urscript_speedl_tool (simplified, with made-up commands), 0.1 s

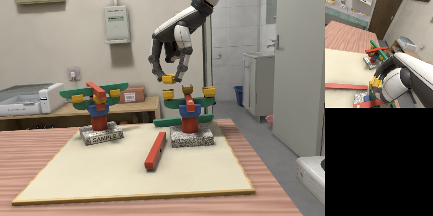R 14 114 806, -9 98 -15, -85 0 52, 28, tips 21 40 176, 34 90 178, 9 88 178, -14 60 80, -31 59 72. Base. Camera 324, -2 25 97, 100 6 0

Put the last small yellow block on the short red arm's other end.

speedl(in_tool([0.009, -0.060, 0.004, -0.09, 0.00, 0.74]), a=5)
rq_move(230)
set_thumb([0.000, 0.000, 0.000])
set_index([0.000, 0.000, 0.000])
set_middle([0.000, 0.000, 0.000])
set_ring([0.000, 0.000, 0.000])
set_little([0.000, 0.000, 0.000])
set_base([0.000, 0.000, 0.00])
